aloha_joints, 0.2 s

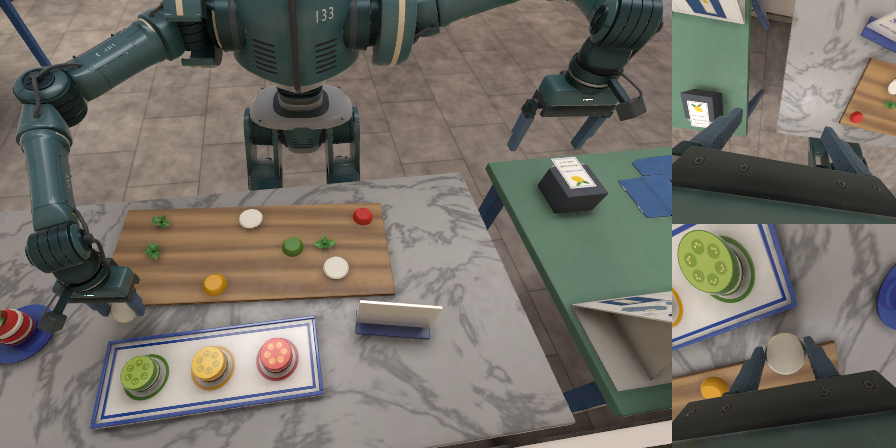R joints 86 44 -97 65 -90 78 23, 579 -344 916, 5 0 -100, -4 -100 0, 55. L joints -18 114 29 94 114 -97 15, 399 448 1149, 0 0 -100, 0 -100 0, 110. Torso joints 417. Base. Camera 870 27 1585, -57 6 -82, 6 100 3
[-0.312, 1.989, 0.498, 1.645, 1.981, -1.687, 0.266, 1.00, 1.506, 0.767, -1.691, 1.130, -1.563, 1.361, 0.402, 0.50, 0.417, 0.000, 0.000, 0.000]

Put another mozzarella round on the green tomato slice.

[-0.313, 1.989, 0.498, 1.645, 1.981, -1.687, 0.266, 1.00, 1.530, 0.744, -1.673, 1.137, -1.623, 1.281, 0.470, 0.48, 0.416, 0.000, 0.000, 0.000]
